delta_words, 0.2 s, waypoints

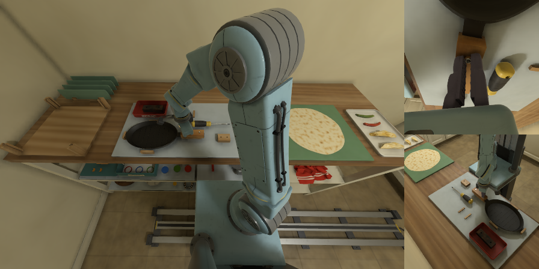R -84 519 372, 0 100 0, -39 0 92, 8. Camera 590, 0 83 55, 100 0 0

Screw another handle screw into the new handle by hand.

R right 1 down 1 near 1 cw 28 close 8
